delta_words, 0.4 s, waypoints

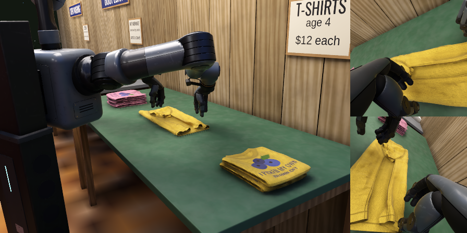R 97 363 1259, -1 100 -1, -14 1 99, 36, tips 17 21 124, 26 73 125, 6 73 125, -15 73 121. L -103 340 1341, -9 99 -14, -46 -17 -87, 36, tips 17 -21 124, 26 -73 125, 6 -73 125, -15 -73 121. Base. Camera 441, -1 29 96, 100 4 0

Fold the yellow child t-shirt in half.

R right 5 down 15 away 5 ccw 20 open 1t500500500i500500500m500500500r500499500 L right 70 down 11 near 98 tipaway 7 ccw 20 tipright 3 open 1t500500500i500500500m500500500r500500500 B500500500
